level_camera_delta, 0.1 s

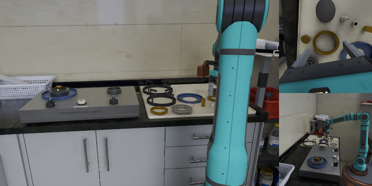R 414 353 1119, -1 100 0, -81 -1 -58, 110. Camera 402, 0 30 95, 100 2 0

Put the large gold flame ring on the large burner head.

R499506499
